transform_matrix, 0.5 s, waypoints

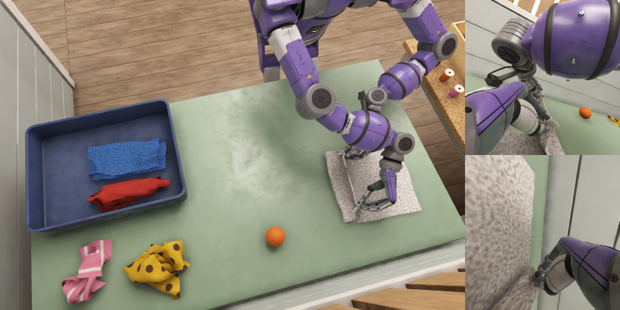R 656 -21 58, 22 -80 -56, 95 30 -5, 0, tips 16 36 124, 22 48 125, 3 45 124, -13 47 122. L 476 -6 58, 32 -83 -45, -93 -19 -31, 0, tips 15 -39 125, 21 -53 126, 3 -49 125, -12 -47 122. Base. Camera 759 -491 1040, -36 10 -93, 25 97 1
right matrix: -0.207 0.953 0.223 0.656 0.521 0.300 -0.799 -0.021 -0.828 -0.049 -0.559 0.058; gripper: 0.000; thumb: 0.016 0.036 0.124; index: 0.022 0.048 0.125; middle: 0.003 0.045 0.124; ring: -0.013 0.047 0.122
left matrix: -0.172 -0.931 0.320 0.476 -0.521 -0.190 -0.832 -0.006 0.836 -0.310 -0.452 0.058; gripper: 0.000; thumb: 0.015 -0.039 0.125; index: 0.021 -0.053 0.126; middle: 0.003 -0.049 0.125; ring: -0.012 -0.047 0.122
base: 0.000 0.000 0.000

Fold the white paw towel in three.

right matrix: -0.205 0.949 0.238 0.657 0.491 0.310 -0.814 -0.015 -0.847 -0.051 -0.530 0.052; thumb: 0.019 0.065 0.110; index: 0.019 0.029 0.116; middle: 0.005 0.039 0.120
left matrix: -0.176 -0.925 0.337 0.475 -0.492 -0.213 -0.844 -0.001 0.852 -0.314 -0.418 0.050; thumb: 0.019 -0.073 0.108; index: 0.019 -0.030 0.116; middle: 0.004 -0.041 0.121
